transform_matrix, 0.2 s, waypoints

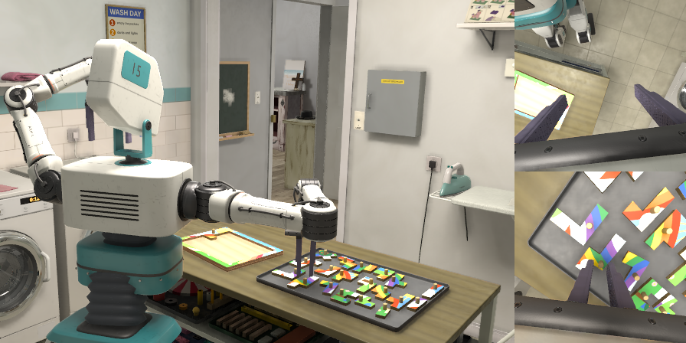R 259 -466 53, 0 0 -100, 14 -99 0, 26. L 356 236 406, 0 0 -100, 0 100 0, 128. Base. Camera -1274 -708 697, 95 25 -21, 26 -97 2
right matrix: 0.991 0.135 -0.003 0.259 0.135 -0.991 0.003 -0.466 -0.002 -0.003 -1.000 0.053; gripper: 0.026
left matrix: -1.000 0.000 0.000 0.356 0.000 1.000 0.000 0.236 0.000 0.000 -1.000 0.406; gripper: 0.128
base: 0.000 0.000 0.000

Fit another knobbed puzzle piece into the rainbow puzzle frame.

right matrix: 0.990 0.140 -0.004 0.258 0.140 -0.990 0.005 -0.468 -0.003 -0.005 -1.000 0.050
left matrix: -1.000 0.000 -0.001 0.356 0.000 1.000 0.000 0.236 0.001 0.000 -1.000 0.406
